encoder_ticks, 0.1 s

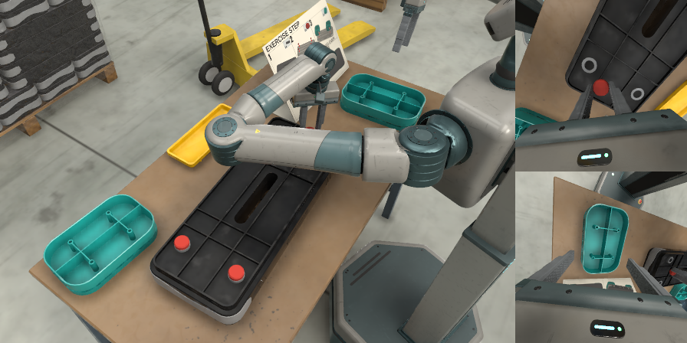R joints 84 64 -70 109 -70 95 -151, 514 -318 221, -11 32 -94, -32 88 34, 128. L joints 82 42 -75 132 90 -101 59, 452 174 152, 1 1 -100, 51 86 1, 38. Torso joints 675. Base. Camera -200 902 1064, 51 -41 -75, -63 -78 -1
3007,2773,1250,3291,1257,3132,327,128,2976,2525,1190,3546,3077,896,2714,38,675,0,0,2048

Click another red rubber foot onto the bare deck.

3007,2773,1250,3291,1257,3132,327,128,2974,2507,1190,3587,3091,897,2774,28,675,0,0,2048
